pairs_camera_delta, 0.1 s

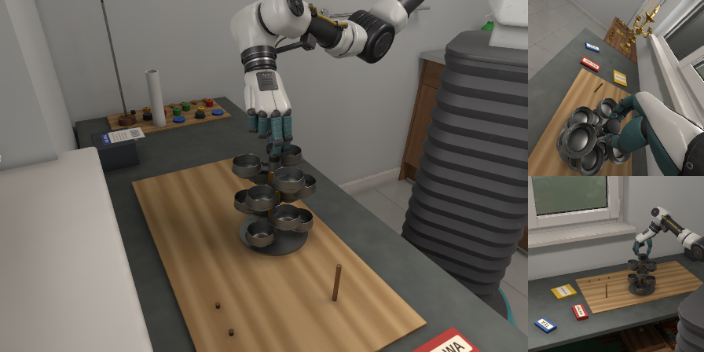R 21 -58 701, 0 86 52, 24 50 -83, 27, tips 15 25 125, 25 66 126, 7 67 126, -10 43 56, -22 42 51. Base. Camera 1320, 0 -85 -52

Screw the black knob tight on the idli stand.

position x=-1 y=+0 z=+0 rotation rx=+0.2 ry=+0.4 rz=+0.0 grip=+6 thumb thumb_x=+0 thumb_y=-4 thumb_z=+0 index index_x=+0 index_y=+4 index_z=+0 middle middle_x=+0 middle_y=+4 middle_z=+0 ring ring_x=+0 ring_y=+0 ring_z=+0 little little_x=+0 little_y=+0 little_z=+0 | base forward=+0 left=+0 turn_left=+0.0
